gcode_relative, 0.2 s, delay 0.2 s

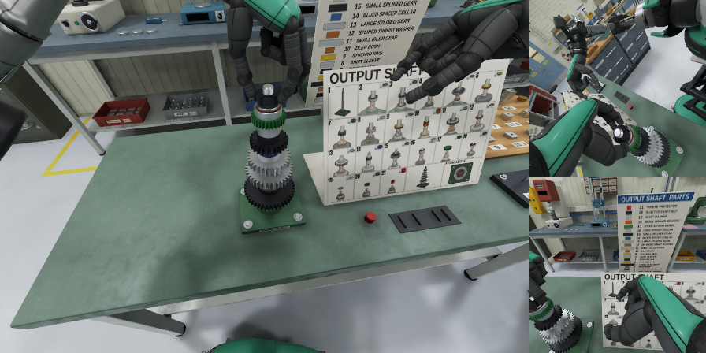R 502 -158 300, 0 62 -79, 100 0 0, 32, tips 16 15 125, 15 79 126, 6 44 74, -10 40 66, -21 39 60. L 471 39 298, -1 1 -100, 12 99 1, 30, tips 15 -24 124, 24 -70 125, 5 -68 125, -9 -40 58, -22 -41 53. Base. Camera 192 9 431, 66 9 -75, 11 -99 -3

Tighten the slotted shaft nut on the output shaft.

T1 G91 G1 X0.0 Y0.0 Z0.0 A0.0 B0.0 C0.0 S31.8
T2 G91 G1 X-0.1 Y-0.2 Z-0.8 A-0.3 B0.4 C24.9 S33.3
T2 M100 (thumb) -0.3 1.2 0.0
